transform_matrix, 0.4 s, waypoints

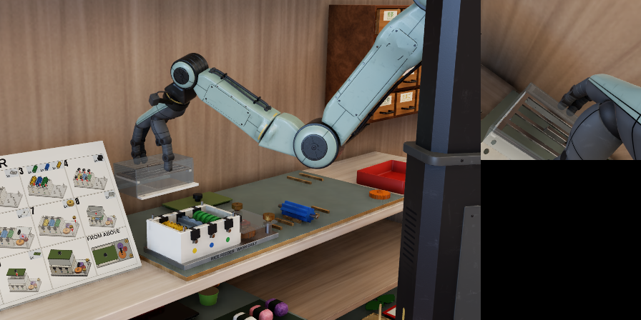R 449 545 191, -1 -1 -100, 83 56 -2, 92, tips 20 2 148, 30 113 150, 8 113 150, -13 51 67. Base. Camera -1117 628 579, 95 -18 -24, -19 -98 1
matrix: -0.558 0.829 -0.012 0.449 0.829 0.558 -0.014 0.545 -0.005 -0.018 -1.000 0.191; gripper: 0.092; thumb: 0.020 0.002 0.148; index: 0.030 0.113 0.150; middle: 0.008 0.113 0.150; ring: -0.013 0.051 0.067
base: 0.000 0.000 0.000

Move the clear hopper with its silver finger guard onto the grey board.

matrix: -0.557 0.830 -0.003 0.472 0.830 0.557 -0.002 0.556 0.000 -0.004 -1.000 0.116; gripper: 0.077; thumb: 0.020 0.031 0.147; index: 0.030 0.100 0.151; middle: 0.008 0.099 0.149; ring: -0.013 0.050 0.068
base: -0.001 0.000 0.000
